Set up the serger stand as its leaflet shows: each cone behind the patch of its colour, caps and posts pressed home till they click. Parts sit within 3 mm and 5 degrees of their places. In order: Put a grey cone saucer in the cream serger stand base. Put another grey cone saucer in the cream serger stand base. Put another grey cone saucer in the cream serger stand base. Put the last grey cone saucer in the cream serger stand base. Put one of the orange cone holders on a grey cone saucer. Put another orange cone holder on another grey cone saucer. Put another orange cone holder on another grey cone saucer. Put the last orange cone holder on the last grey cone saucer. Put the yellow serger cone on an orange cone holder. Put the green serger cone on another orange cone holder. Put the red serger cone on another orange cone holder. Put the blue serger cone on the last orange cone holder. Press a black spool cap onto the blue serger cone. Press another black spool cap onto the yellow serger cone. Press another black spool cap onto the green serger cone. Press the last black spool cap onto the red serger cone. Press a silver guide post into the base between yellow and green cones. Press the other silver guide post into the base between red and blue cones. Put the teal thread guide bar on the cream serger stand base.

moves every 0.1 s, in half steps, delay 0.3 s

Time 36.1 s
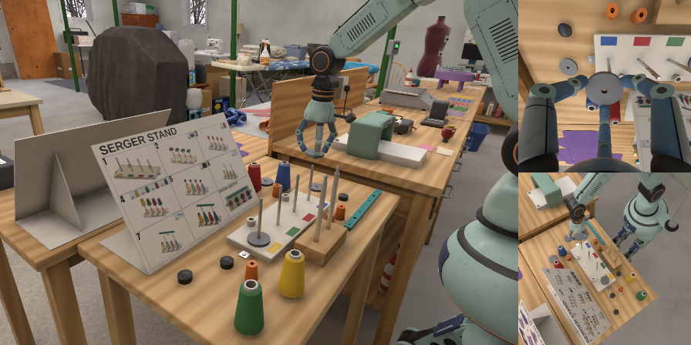C524 R547583473499600501409499458054t500465647i530517647m470517647e602467430

hold
hold
R500500500
hold
Ri496498499m503497499
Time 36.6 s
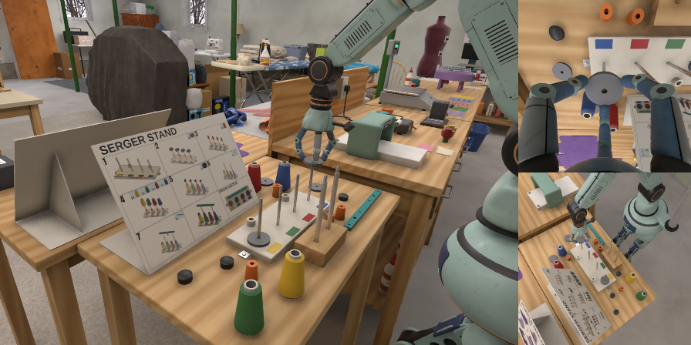C524 R547587471499600499409499459054t500465647i530517647m470517647e600469430

R500504500500500497500
R499508501
R499508501
R500508500
R503510500
R500516500
R500528500
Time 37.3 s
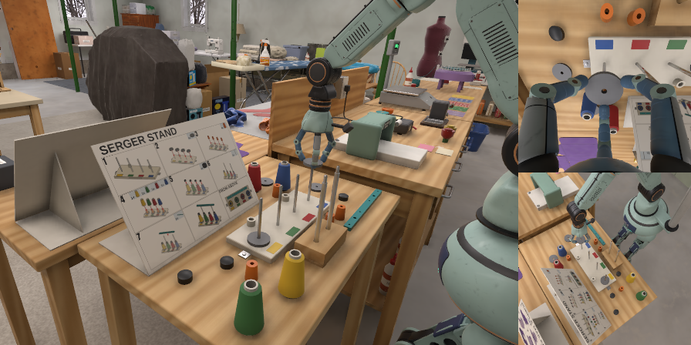C524 R547589472500600499409500459054t500465647i530517647m470517647e599469431

R500544500
R499560501
R500574500
R500576500
R500568500500498500500t500502499i496497499m504499499
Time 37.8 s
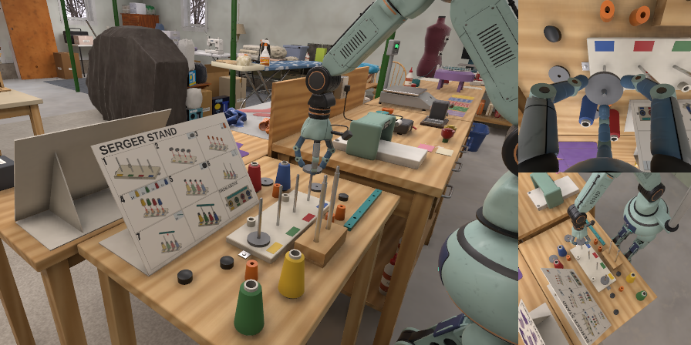C524 R547595471500600499409500459054t500465647i530517647m470517647e596472433

R500548500t500502500
R500522500i496497499
hold
hold
R500502500i496498499m501500500
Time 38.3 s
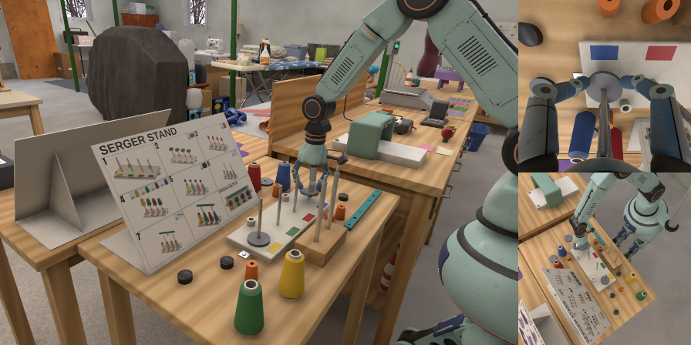C524 R547613471501600499409500458047t500468646i529517646m474515645e588481440

R500506500t500497500i499500500m498501501
Rt500492500i504503500m493504501
Rt500491500i507504500m491505501
Ri507504500
Ri504502500
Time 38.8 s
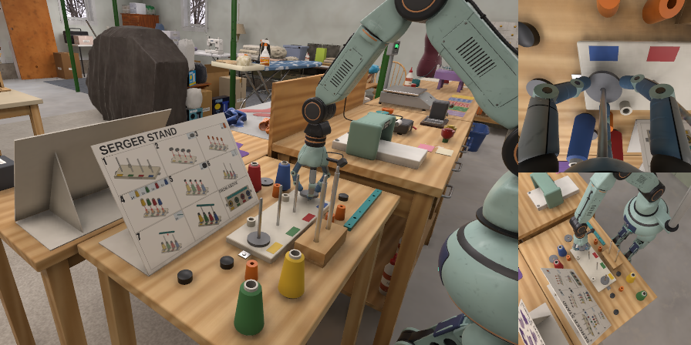C524 R547614471500600499409500458047t500468646i528516646m474515646e588482440

Rm498501500
hold
R500498500
R500490500
R501480501
R512470505
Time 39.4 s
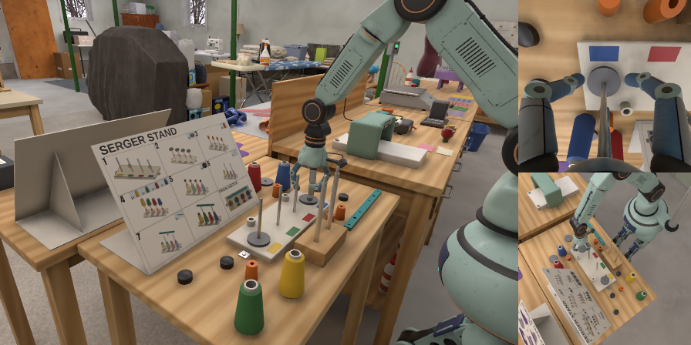C524 R547614471500600499409500458065t500460646i535520646m465520646e588482440

R523464510t500499500
R541466524
R554472539
R555482555
R547492570500500500500i501501500m499501500
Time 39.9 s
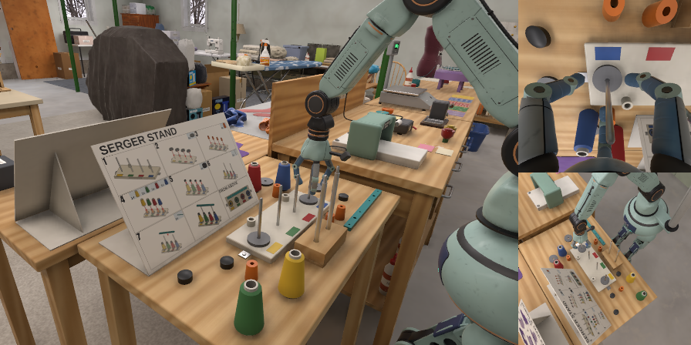C524 R550607473500600499409500458065t500459646i535520646m465520646e593476438

R528504579
R512516582
R498528577
R487536564501502501500
R486542542
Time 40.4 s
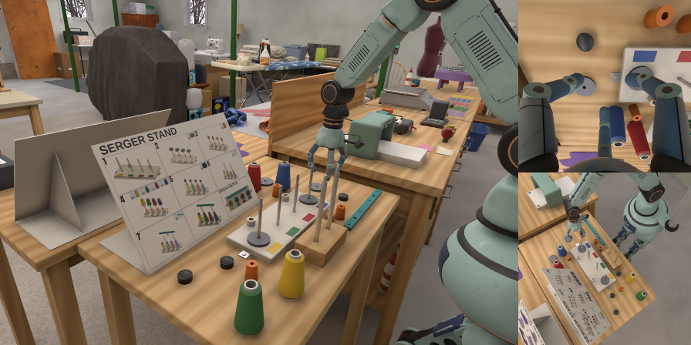C524 R561604488500600499409499458067t500459646i536521646m464521646e599477444

R491544522
R495534509
R497522503
R500510500
R501504499
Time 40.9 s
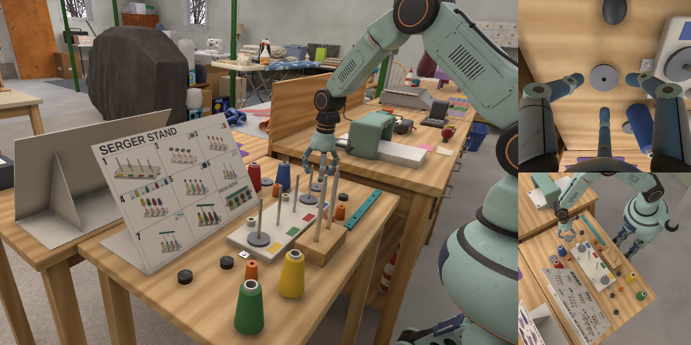C524 R559615503499600499409499459067t500459646i536521646m464521646e594489456

hold
hold
R499510499
R497522500
R497530500
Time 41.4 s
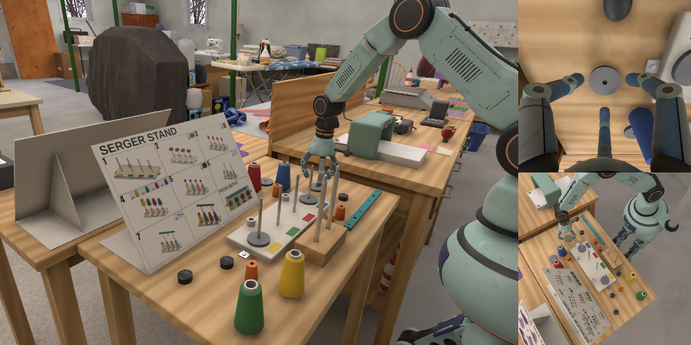C524 R559617503499600499409499459067t500459646i536521646m464521646e594490456

R500530500t500505500i495497500m505497500
R500522500t500501500i499499500m502499500
R500512500t500503500i496497500m504497500
R500506500t500504500i496497500m504497500
hold
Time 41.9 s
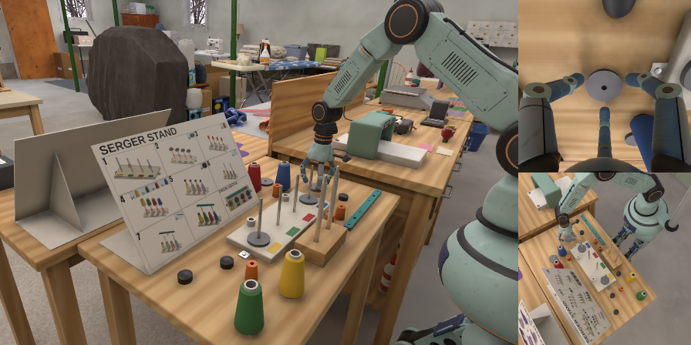C524 R559623503499600499409499459065t500460646i535521646m465520646e592494458

Rt500504500i496498500m504498500
Rt500504500i496498500m504498500
Rt500499500i500500501m504498500
R501500499t500502499i497498499m504498499
R501496499i496498499
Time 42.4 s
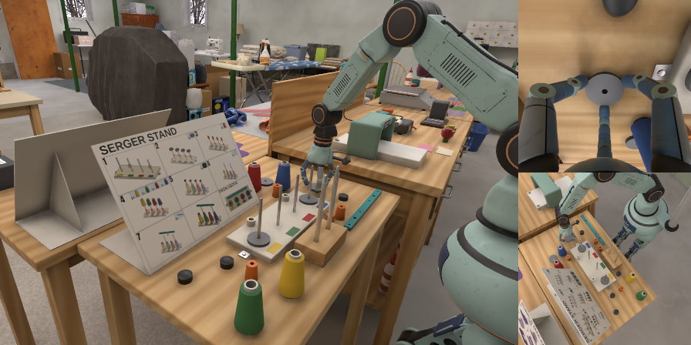C524 R559624503499600499409499459054t500465646i531518646m469518647e592495458

R500486500
R500472500
R500450497
R498430496
R495414490i497498499
R491404483
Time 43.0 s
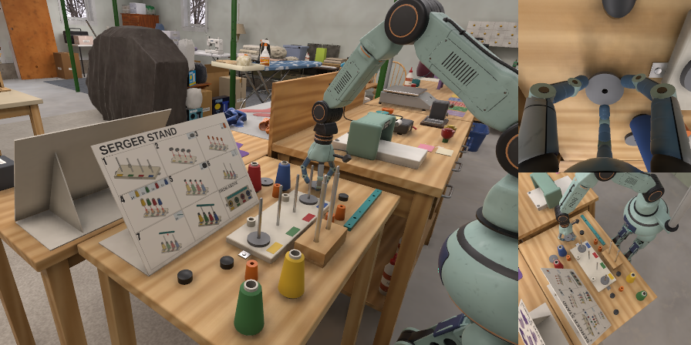C524 R559621503499600499409499459053t500465646i530517646m470517647e593492457

R486402471
R480406460
R473416446
R467428435499498499500
R461444424
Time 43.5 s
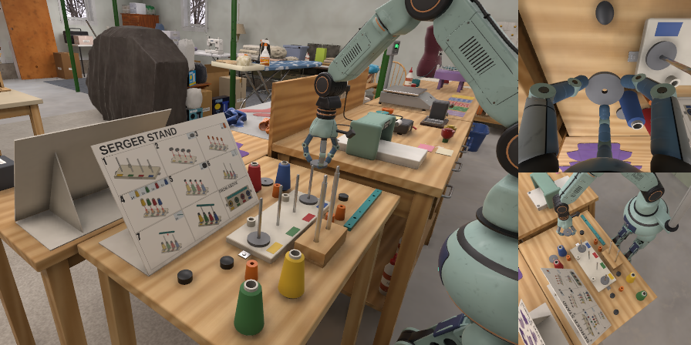C524 R557598499499600500409499459053t500465646i530517646m470517646e599479447

R456456417
R455472413
R453484409
R452498410
R456508414
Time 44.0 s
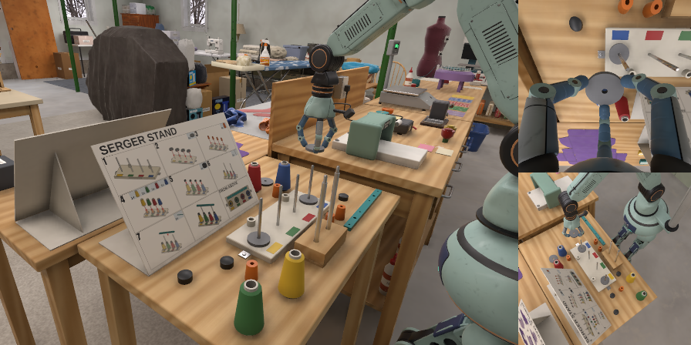C524 R548580480499600500409499458053t500465646i530517646m470517646e602468432

R464520429
R474528449
R484532470
R492528488
R498522496
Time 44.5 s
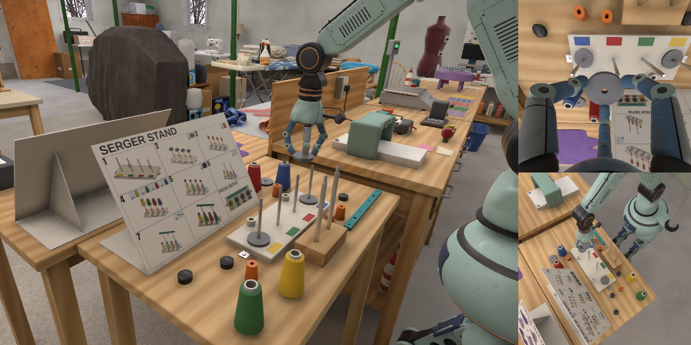C524 R536580457500600500409500458053t500465646i530517646m470517646e599467424

R500516500
R500510500
hold
hold
hold
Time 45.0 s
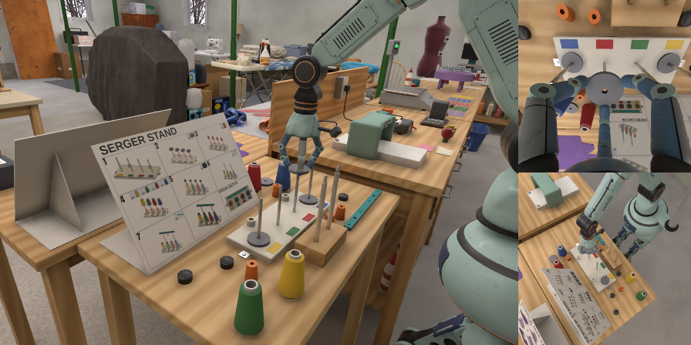C524 R534587453500600499409499458053t500465646i530517646m470517646e595469424

R500502500499500501500
R500506500
R501510501t500502500i497498499m502498499
R500510500
R500512500
R500516500
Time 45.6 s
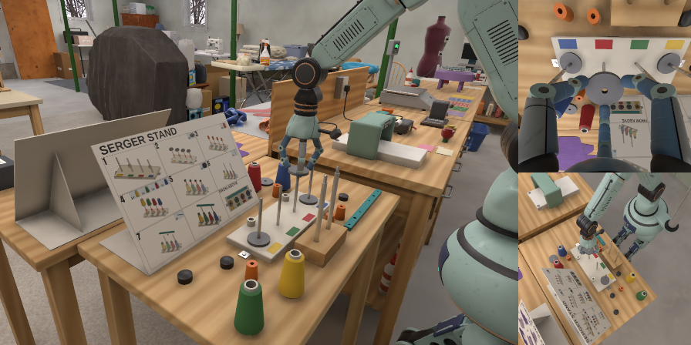C524 R534588453499600499409498458053t500465646i530517646m470517646e595469424

R500528500
R499542501
R499560501
R500572500
R500574500
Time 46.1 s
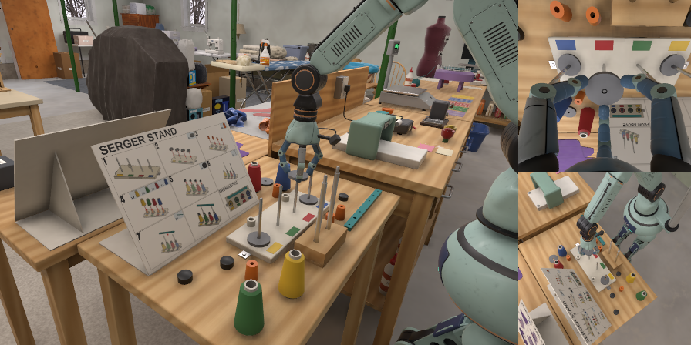C524 R534593453499600499409499458053t500465646i530517646m470516646e592471426

R500568500
R500550500
R500530500i498498500m502499500
R500514500t500501500i499499500m501500500
Rt500499500i501501500m499501500
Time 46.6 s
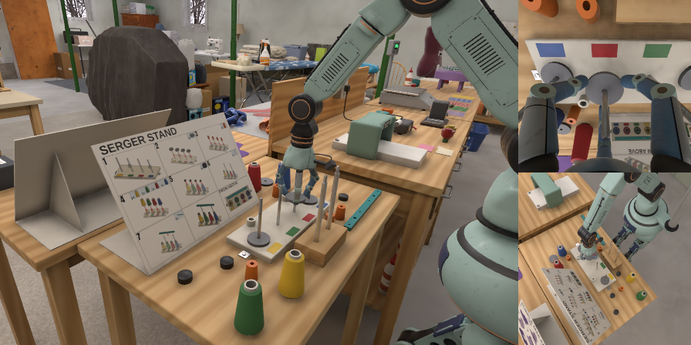C524 R534612453499600498409499458053t500465646i530517646m470516646e582481431

Rt500497500i503502500m497501500
R500500500t500495500i504503500m496502500
Rm496502500
Rt500497500m497502500
hold
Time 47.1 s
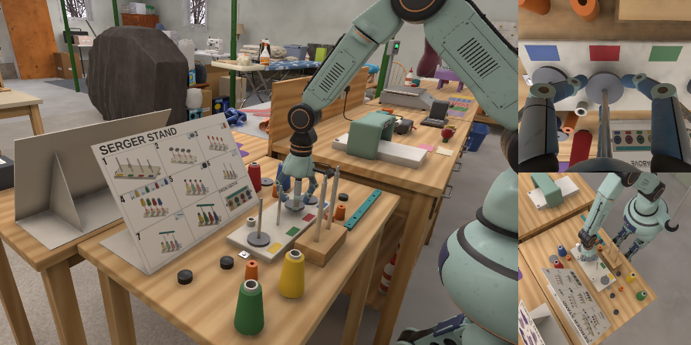C524 R534615453499600499409499458056t500464647i532518646m469517646e581482431

R500498500i501501500m499501500
R500490500
R499478501m500501500
R489462509
R477450519
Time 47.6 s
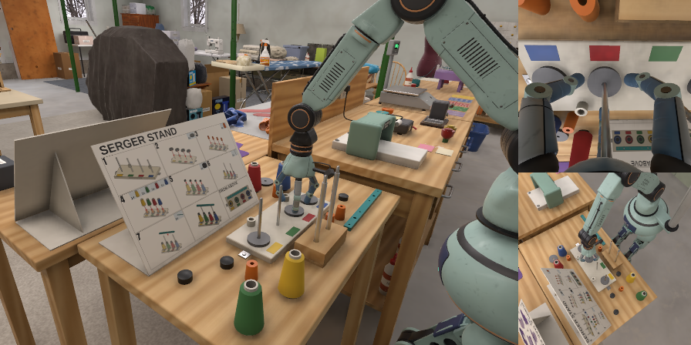C524 R534615453499600499409499458065t500459647i535520646m465520646e581482431

R462444539500496500500
R450444555500494500500i501500500
R447446568500492500500
R451450574500490500500
R457454580501488501500
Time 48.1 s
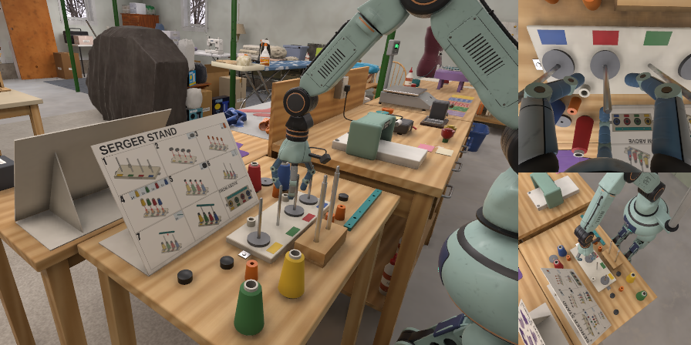C524 R529604458499600499410498457066t500459647i535521646m465520646e584479431

R462462587501486501500t500499500m499501500
R469472593500486500500
R476484597501488499500
R486500596503488500500
R494518587501488501500
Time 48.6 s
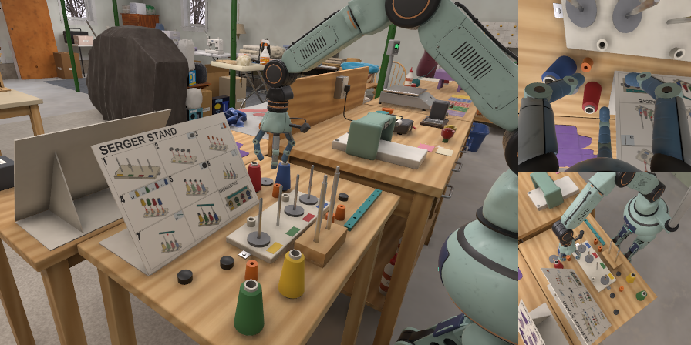C524 R516591478499600499414498448066t500459647i536520646m465520646e581486438

R499542575501490501500
R503562562501492501500
R505578545501494501500
R504586528
R503580514
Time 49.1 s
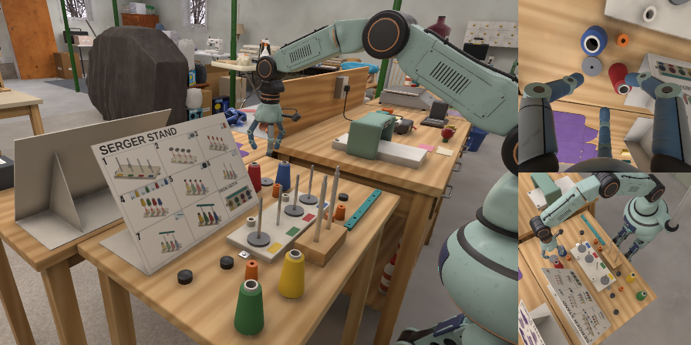C524 R513593502499600498421498439067t500458646i536520646m464521646e577503451

R503564506
R501544501
R500528500
R500512500
hold
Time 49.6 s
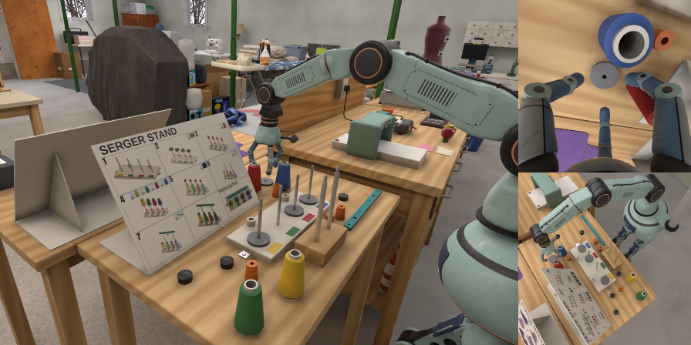C524 R514613509499600499422498437067t500458646i536520646m464521646e575517457

hold
R499512499501498499500
R499524499
R499530499
R500528500t500506500i495497500m505497500
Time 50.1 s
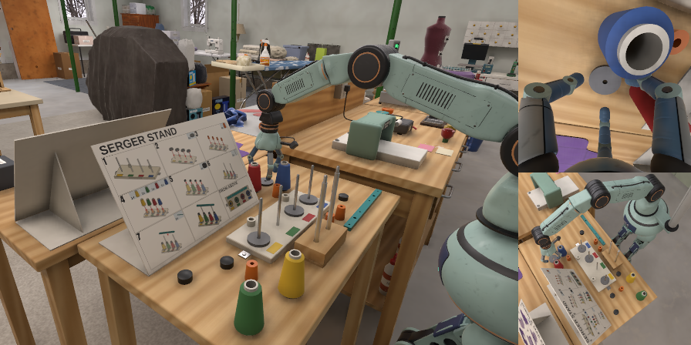C524 R514617509499600499422498437067t500458646i536520646m464521646e574519457

R500522500t500501500i498499500m501499500
R500514500t500503499i496498499m504497499
R499506501t500505500i496498500m504497500
Rt500504500
R500502500t500504501i497498501m503498501
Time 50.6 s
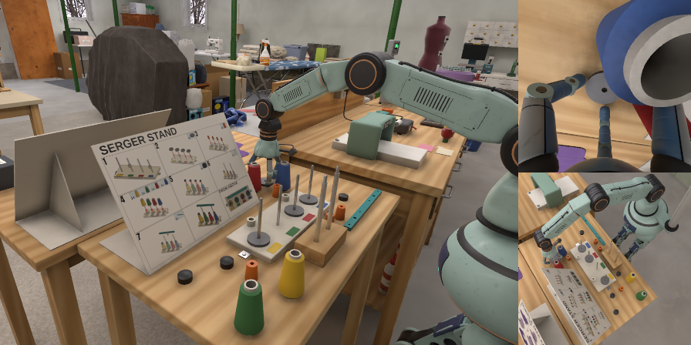C524 R514624509500600499423499436061t500462647i533519646m466520646e573524458

Rt500504500i496498500m504498500
Rt500499500m501500500
R500500500t500503499i496498499m504498499
R500496500
R500486500
R500470500
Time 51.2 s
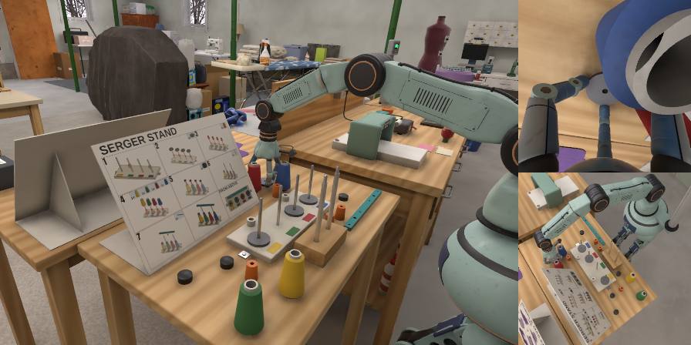C524 R513624509499600499423499436054t500466647i531518647m470517647e573524458

R500448500
R501426499499502499500
R498408496499504499500
R498396490500506500500
R493396478500506500500
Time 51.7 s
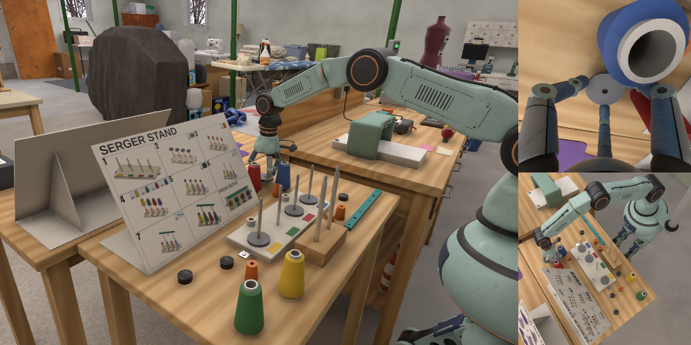C524 R513618509499600500423499436053t500466647i530517647m470517647e574520457

R491398465500508500500
R488412445499510499500
R487424428499510499500
R489442414499510499500
R491456403500510500500
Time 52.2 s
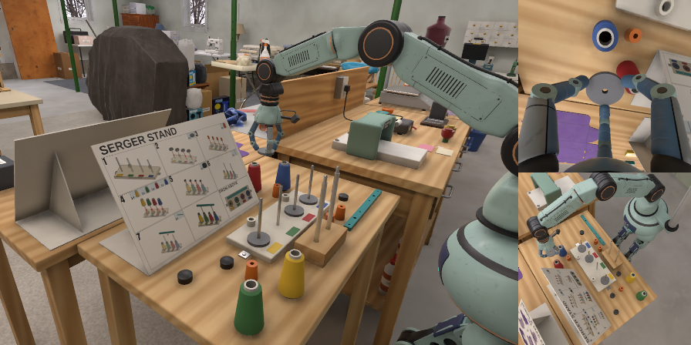C524 R512591505499600500420499441053t500466647i530518647m470517647e577504451

R495472395500510500500
R502482394499510499500
R508490393497510500500
R512496395497510500500
R519502393499510499500
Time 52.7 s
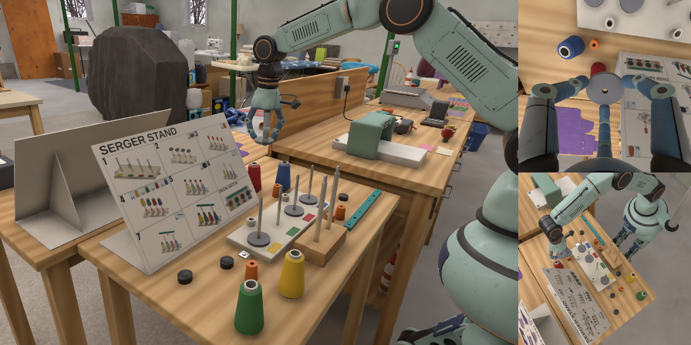C524 R510577481499600500414499449053t500466647i530518647m470517647e581487437

R523506394499508499500
R528512398
R531518409500502500500
R529526429
R523532451497502500500
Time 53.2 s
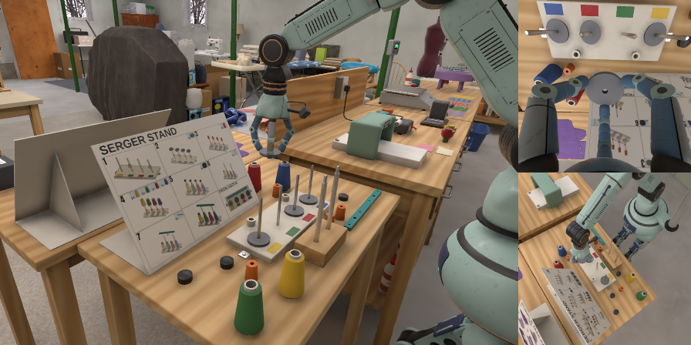C524 R514576452499600500410499457053t500466647i530518647m470517647e587474423

R513534474
R505532488
R501526496
R500516500
R500508500
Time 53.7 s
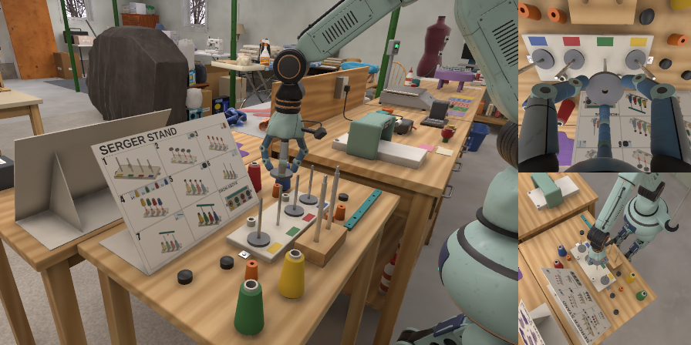C524 R521583435499600500409499458053t500466647i530518647m470517647e590470417

hold
hold
hold
R500504503
R500508503
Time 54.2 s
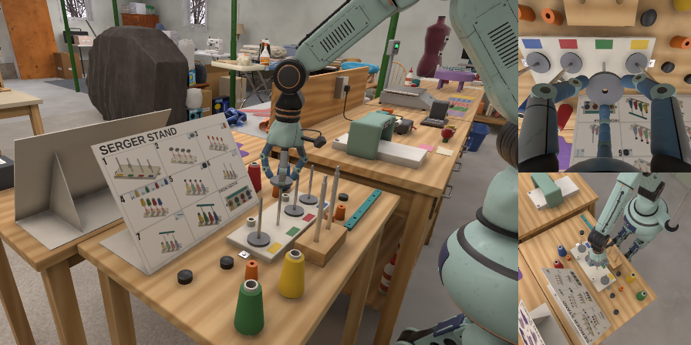C524 R521587434499600499409499458053t500466647i530518647m470517647e588471418

R501510501
R501508501
R500510500
R500516500
R500528500
R500542500
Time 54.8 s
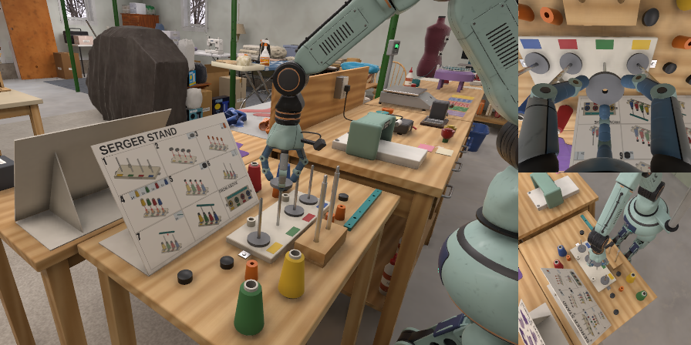C524 R521589435499600499409499458053t500466647i530518647m470517647e588472418

R500560500
R500574500
R500576500
R500566500
R500548500
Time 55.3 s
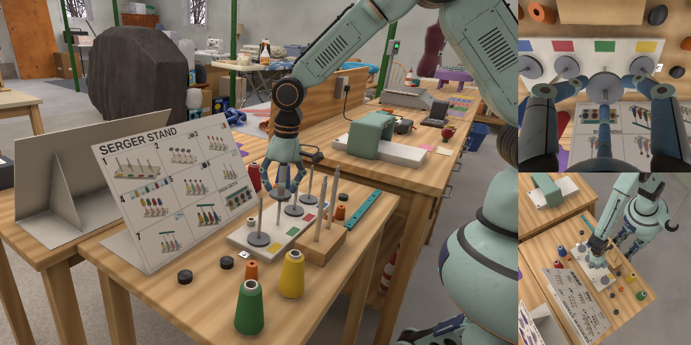C524 R521599435499600499409499458053t500466647i530518647m470517647e583476420

R500530500t500502499i498498499m502498499
R500514500t500501500i499499500m501499500
R499506501t500499500i501501500m499501500
Rt500497500i503502500m497502500
R500500500t500495500i505503500m495503500
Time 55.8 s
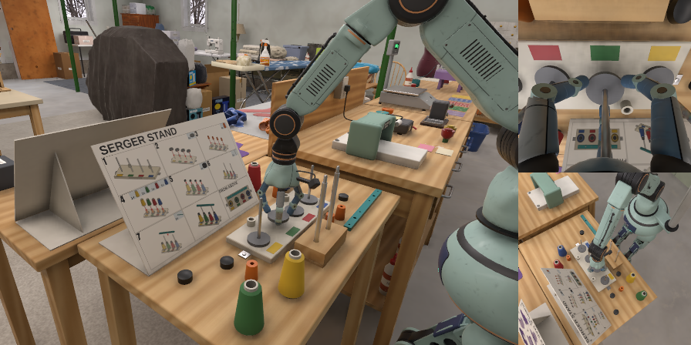C524 R521614435500600499409499458053t500466646i530517647m470517647e575484422

Rt500494500m495503500
Rt500496500m497502500
hold
R500498500
R500488500
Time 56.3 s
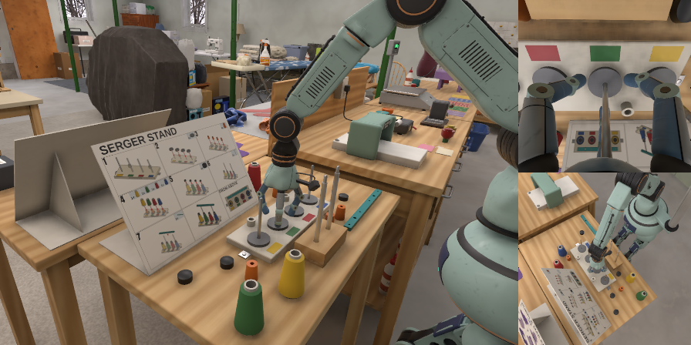C524 R521615435499600499409499458063t500461647i535520647m466520647e575485422

R499476501
R493460505
R485450513
R469448534501504499500
R456452554501510499500i499500500m501500500
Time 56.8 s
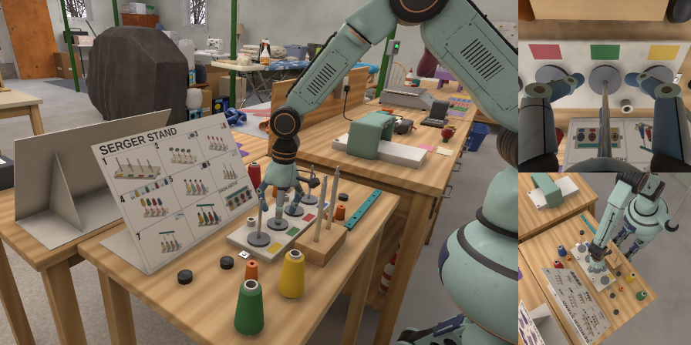C524 R521612435499600499409499458066t500459647i536520647m465520647e576483422

R452458573500516500500t500503499i496498499m504497499
R457464586500518500500t500505500i496498500m504497500
R473468598500520500500i496497500m504497500
R492474601500522500500t500504500i496498500m504498500
R513482604501522501500t500504500i496498500m504498500
